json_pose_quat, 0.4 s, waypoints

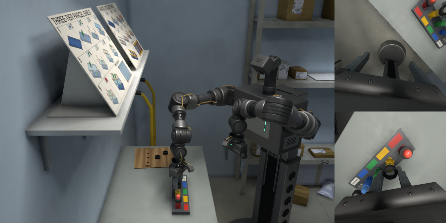R 566 -75 114, 0 0 -100, 87 49 0, 37. L 368 118 286, 0 0 -100, 0 -100 0, 110. Base. Camera 1267 1041 1060, -46 -80 -37, -87 50 -1
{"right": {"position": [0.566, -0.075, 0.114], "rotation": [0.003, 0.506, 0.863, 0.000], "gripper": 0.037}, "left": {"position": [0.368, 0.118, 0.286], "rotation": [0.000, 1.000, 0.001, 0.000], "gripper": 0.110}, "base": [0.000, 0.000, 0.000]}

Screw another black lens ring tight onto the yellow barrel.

{"right": {"position": [0.566, -0.076, 0.079], "gripper": 0.031}, "left": {"position": [0.369, 0.117, 0.286]}}
